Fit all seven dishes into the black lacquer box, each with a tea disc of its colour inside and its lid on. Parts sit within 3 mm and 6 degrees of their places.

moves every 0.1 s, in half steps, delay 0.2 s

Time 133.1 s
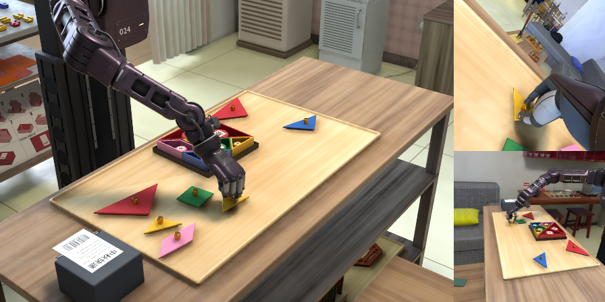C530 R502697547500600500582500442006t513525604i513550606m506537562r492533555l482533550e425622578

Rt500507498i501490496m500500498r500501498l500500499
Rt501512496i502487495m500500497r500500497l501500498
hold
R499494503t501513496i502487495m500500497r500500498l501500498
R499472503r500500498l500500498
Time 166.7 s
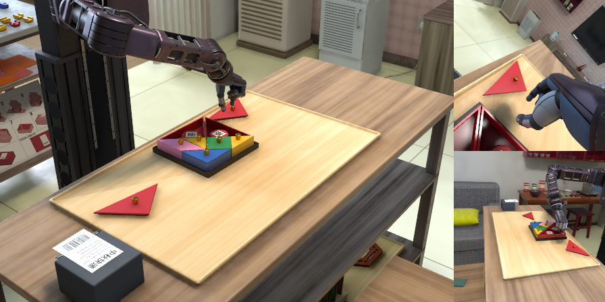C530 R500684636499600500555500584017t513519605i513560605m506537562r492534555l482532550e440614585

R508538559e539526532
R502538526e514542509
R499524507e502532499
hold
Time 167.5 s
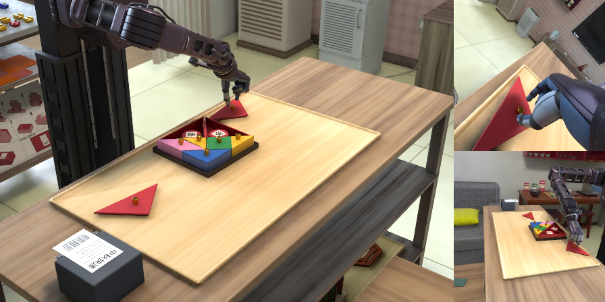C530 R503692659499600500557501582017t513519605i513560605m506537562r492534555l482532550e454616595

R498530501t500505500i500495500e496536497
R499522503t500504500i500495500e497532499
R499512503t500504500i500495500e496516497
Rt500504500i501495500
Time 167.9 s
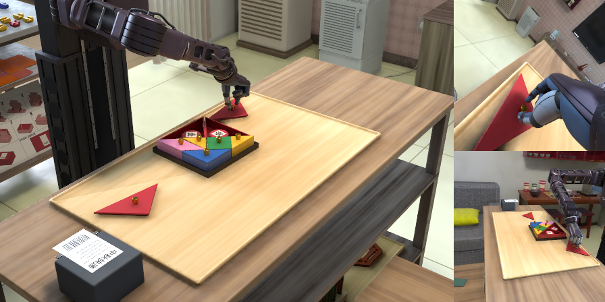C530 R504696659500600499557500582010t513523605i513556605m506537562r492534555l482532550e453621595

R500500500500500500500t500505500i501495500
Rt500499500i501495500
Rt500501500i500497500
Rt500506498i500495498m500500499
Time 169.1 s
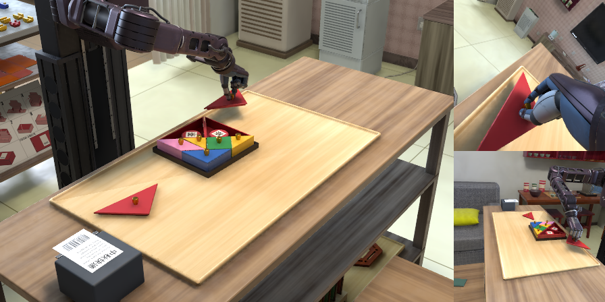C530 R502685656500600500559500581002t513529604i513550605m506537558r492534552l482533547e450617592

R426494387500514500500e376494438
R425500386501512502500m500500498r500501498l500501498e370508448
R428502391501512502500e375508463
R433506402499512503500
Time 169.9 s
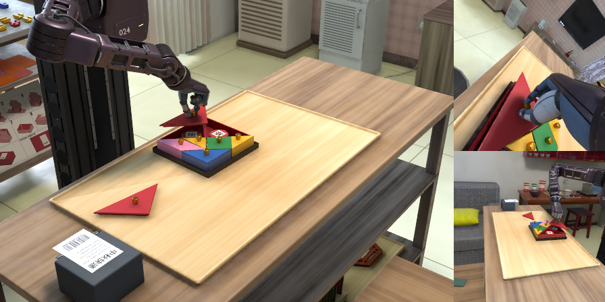C530 R477681619501600500570499571002t513528604i514549605m506537553r492535548l482535543e407613574

hold
hold
hold
R500508500503504501500
R497516499504504500500
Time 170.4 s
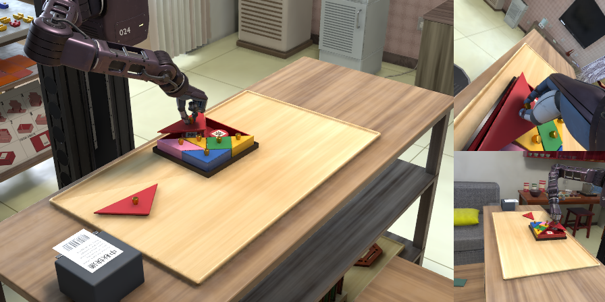C530 R476685616500600500570500571003t513528604i514549605m506538553r492535548l482535543e406615574

R498520501504504500500
R499516503
R501514502
R501512502
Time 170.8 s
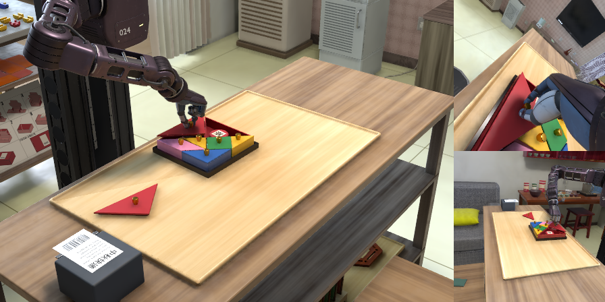C530 R476688616500600502572498570003t513528604i514549605m506538553r492535548l482535543e405617574

R500508500
hold
R500500500
R500500500
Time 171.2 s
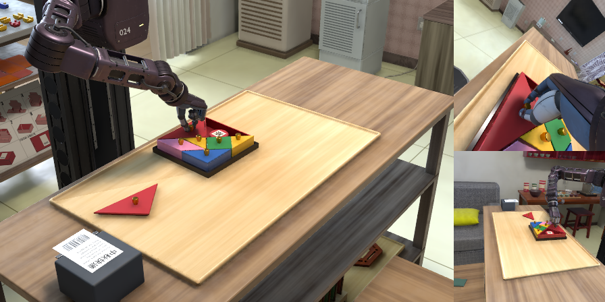C530 R476690616500600502572498570003t513529604i514549605m506538553r492535548l482535543e406619574

hold
hold
hold
hold
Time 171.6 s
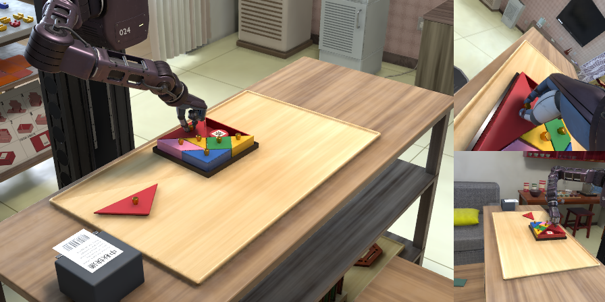C530 R476690616500600502572498570003t513529604i514550605m506538553r492535548l482535543e406619574

Rt501508498i501491497r500501499
R501502502t500503499i500497499r500500499
Rt500499500i500501500r500499500
Rt500497500i500503500r500500501
R499494503t500495500i500505500
R499484503t500490500i500510500m500498503r500499503l500499503
R501474502t500492500i499508500m500498506r500499503l500499502
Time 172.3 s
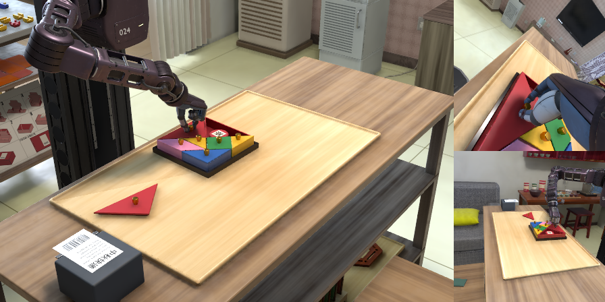C530 R476690616500600502572498569005t513527604i514551605m506538553r492535547l482535543e406619574

R499470498t500496500i499504500m500499507l501498505
R490476476m500500505r500498503l500500503e475488499
R480484448500502500500m499501504r500498503
R467492414l500500501
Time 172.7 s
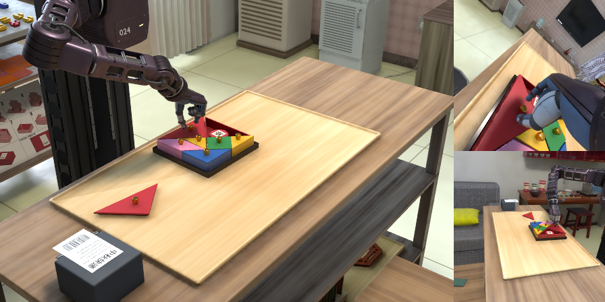C530 R476687616500600502572498570016t513519604i513560605m506536557r492535550l482534545e404617574

R456498392498504501500r500501503l501499502
R450500377m500500501
R451498375497504499500l500500501e445506506
R451498375497504499500l500500501e463502506
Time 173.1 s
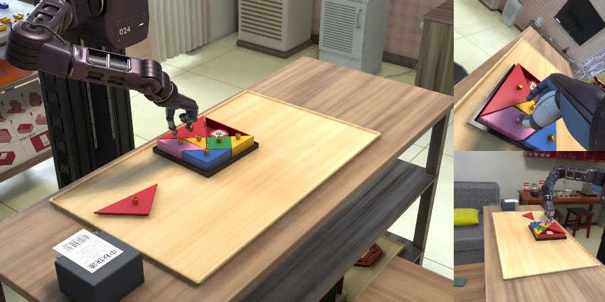C530 R471684603500600502573498569017t513519604i513560605m505537562r492533553l482534548e393618574

R450498373498504501500
R450500373498504501500
R451502375496504502500
R453508383496504502500
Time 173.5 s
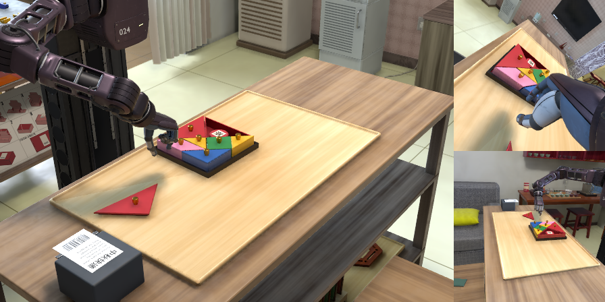C530 R460684574501600502575498566017t513519604i513560605m505536562r492534555l482533550e384620575

R459518395
R472534429e538516496
R488544463
R497530490
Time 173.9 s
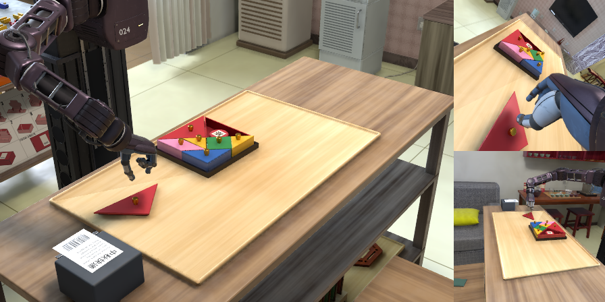C530 R450686550501600501577499564017t513519604i513560605m505536562r492534555l482533550e387623575

R500512500
hold
R501500502498502501500
hold
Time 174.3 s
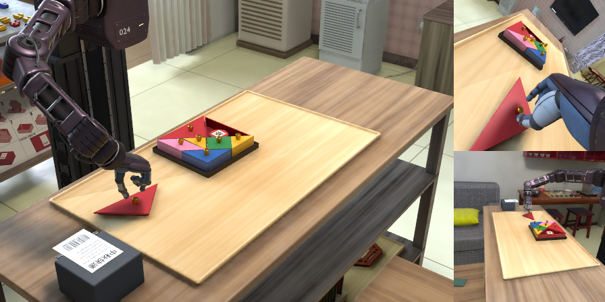C530 R448692545500600501577499564017t513519604i513560605m505536562r492534555l482533550e392625574

hold
R502512504t500505500i500495500
R500526504500498500500
R499528503i500494500
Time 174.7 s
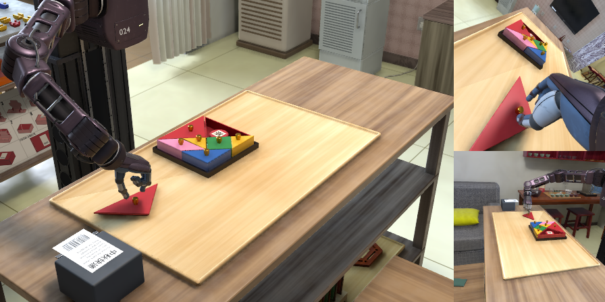C530 R448692545500600500577500564017t513519604i513560605m505536562r492534555l482533550e392625574

R499522503t499504500i500494500
Ri500494500
R501504502t500503500i501494500
Rt500504500i501494500
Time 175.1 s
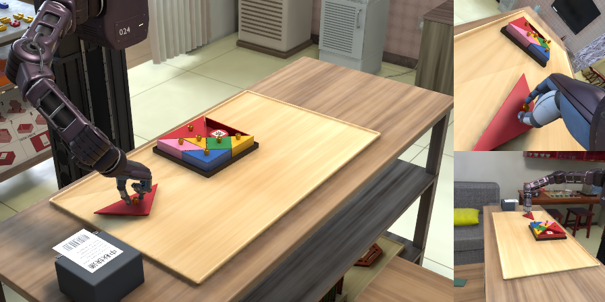C530 R448697545500600500577500564008t513524604i513554606m505536562r492534555l482533550e393628574

Rt500501500
R499500503t501504499i501494498m500500499
Rt501509497i502490496m500500497r500500498l500500498
Rt501513496i502488495
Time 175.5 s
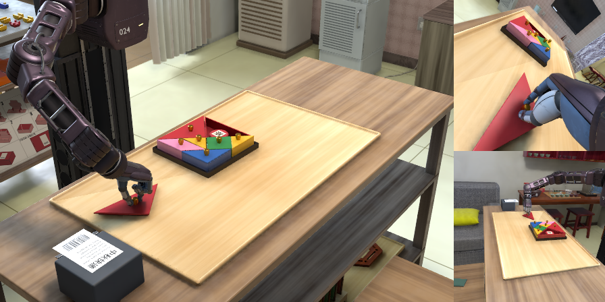C530 R448697545500600500577500564004t513526605i514548606m505537562r492534555l482533550e394628574

R499494503t501508498i501492497m500500497r500500497
R499468503t500504499i500495498m500500497l501500498
R504436507500504500500r500500498
R519414528500516500500m500500498r500500498l500500498
R536412556500532500500t501506498m500500498
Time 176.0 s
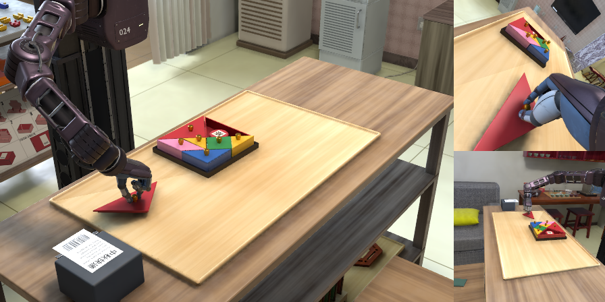C530 R448694545500600500577500564004t513526604i513548606m505537558r492534552l482533547e393627574

R552442583498546501500t501507498i501494498r499501498l500500498
R560476599500556500500t501509498i501493498m500500498l500501498
R564494602502558499500t501509497i501491497m500500498r500501498
R560498595501554497500t501510497i502490496r500501498
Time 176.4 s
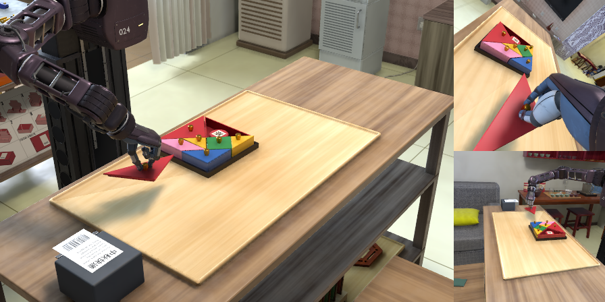C530 R454681554499600499588501548004t513526604i513548605m505537556r492534550l482533546e382620575

R559498591501550497500t501511497i502488496m500501498l500501499
R555500589502548499500i502489496l500501499e532480492
R554500587502550499500r500501499e546492489
R559500593500554500500m500500499l500500499
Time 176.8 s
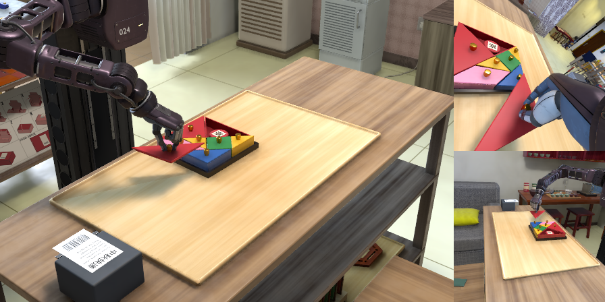C530 R468680575499600499600501509003t513527604i514548605m505538554r492535548l482535544e381617576

R564498597499558498500
R568496600501562497500
R569498604501564497500e648516507
R568500605501562497500e667500526
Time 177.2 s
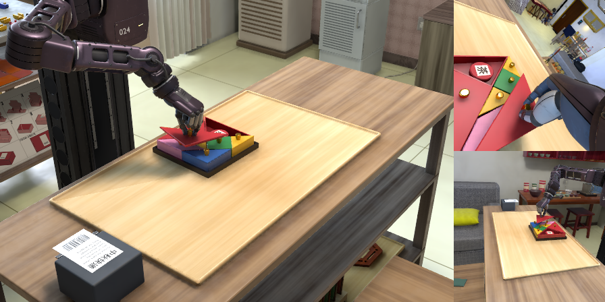C530 R479680594499600499596501472003t512527604i514548605m505538553r492536547l481535543e395617574

R563502596499556498500
R546514571499542498500
R524530542500524500500
R509526518500512500500
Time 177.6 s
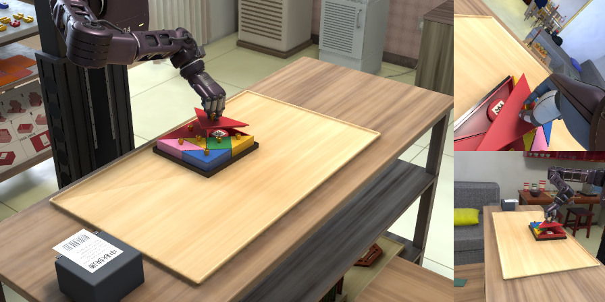C530 R491680611500600500580500440003t512527604i514548605m505538553r492536547l481535543e426619578

Rt502508498i501493498
Rt502507498i501494498
Rt501505499i500496499m500500501r500500501l501500501e504486503
Ri500495498m500499502r500499501
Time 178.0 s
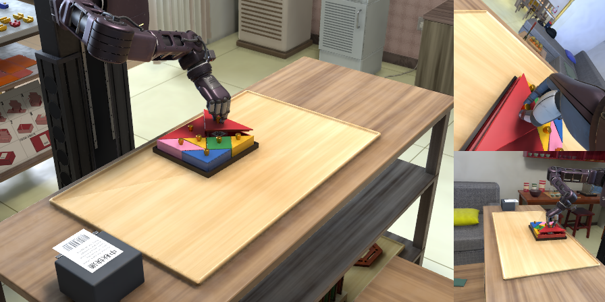C530 R494685617500600500572500431004t512527604i514548606m505538553r492536547l481535543e437618583

Rm500499503r500499502l501499502
Ri501495498
R501500502501498497500
R501506502503496492500e490500494
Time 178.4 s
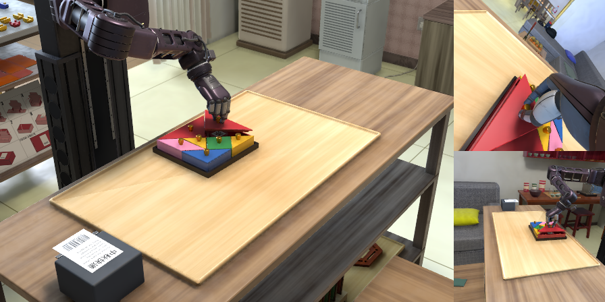C530 R494685617500600500572500431004t513526605i513549605m505537555r492535549l482534544e437617583

R498510501505494488500e485500492
R498512501506494490500e485500492
R497512504505494493500e492502497
R499514503e497504499
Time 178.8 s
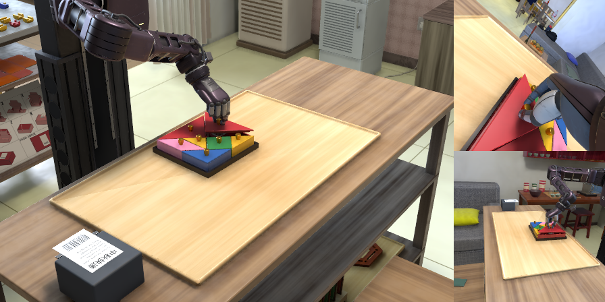C530 R495686617505600503574498433004t513526605i513549605m505537556r492535550l482534545e436617582

R501512502
R501514502
R499510503
hold
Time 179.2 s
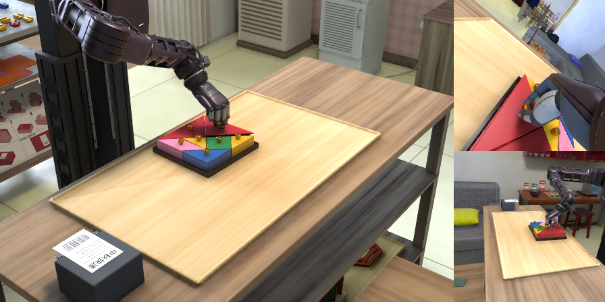C530 R495689617508600505576497435004t513526605i513549605m505537556r492535550l482534545e435617582

hold
Rt500504499i500496499
R501502502t500502500i500499500
Rt500499500i500501500
R501498502t500497500i500503500
R501478502t500495500i500505500
R501456502t500488500i500513500m500500502r500500502l500500501e498458501
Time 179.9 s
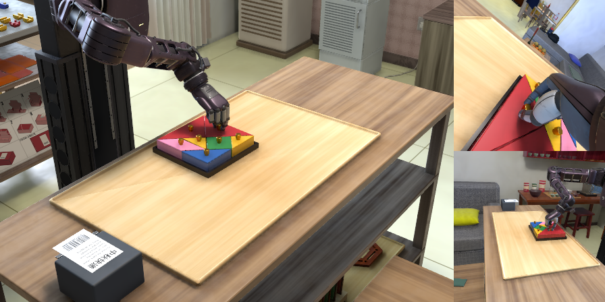C530 R495690617508600505576497435004t513526605i513549606m505537556r492535550l482534545e435619582

R499446503t500492500i499511500m500500504r500500503l500498502e504436507
R499450503m500500504l500498503e502444508
R500468504m500500504
Rm500500503r500500502
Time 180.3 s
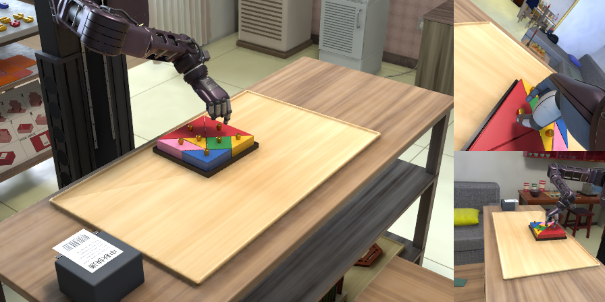C530 R495684617508600504576497435019t513517605i513560606m505537558r492535551l482533546e435612582

Rl500500501
hold
Rr500499501l500500501
R498486505498500501500t500489500i500511500
R494462510497500504500t500478500i500522500e504454512
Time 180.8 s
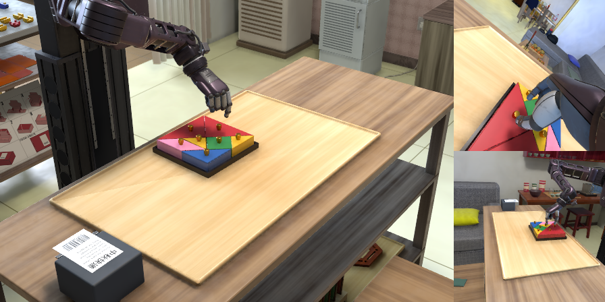C530 R495680617508600505576497435021t513516605i512563606m505537562r492535554l482532548e434608582

R488436515495500507500t500476498i500523498r500499501l500501501e505418522
R483418520494500510500t500484498i501515498e500392534
R482418521496500509500r500500501e491400534
R484432517497500508500e489422531
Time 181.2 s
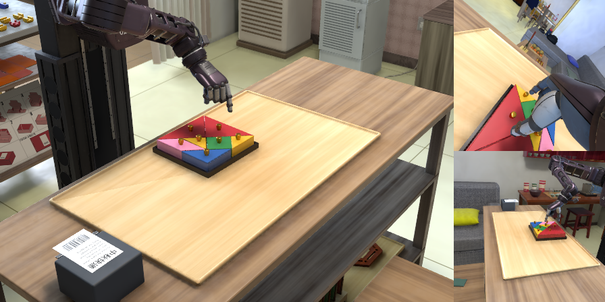C530 R494675618506600503576497435045t513501606i512580606m505537562r492534555l482532549e435600585

R490456512497500506500e493452522
R497478506e497476513
Re498492505
hold
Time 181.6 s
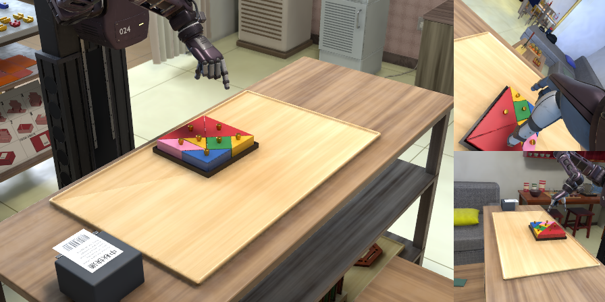C530 R490660621501600500576500435060t513490603i513589604m505537562r492534556l482533550e433583590

hold
hold
hold
hold
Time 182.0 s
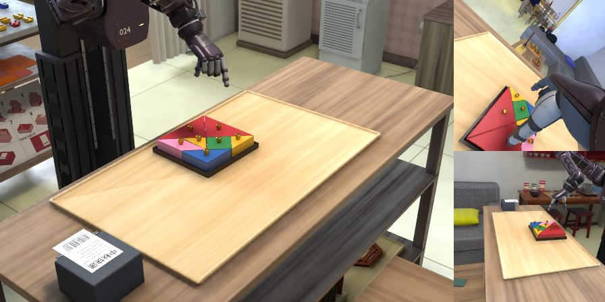C530 R490659621500600500576500435060t513490603i513589604m505537562r492534556l482533550e433582591

hold
hold
hold
hold
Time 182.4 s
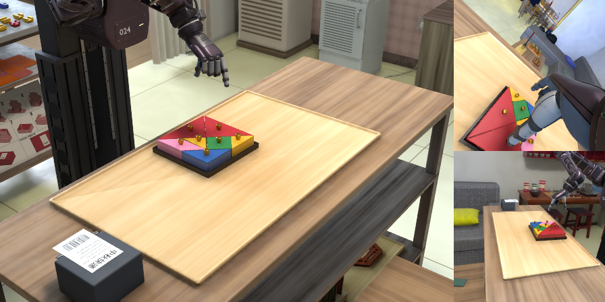C530 R490659621500600500576500435060t513490603i513589604m505537562r492534556l482533550e433582591

hold
hold
hold
hold
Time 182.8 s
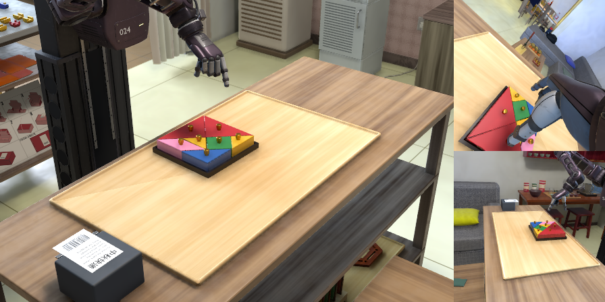C530 R490659621500600500576500435060t513490603i513589604m505537562r492534556l482533550e433582591

done
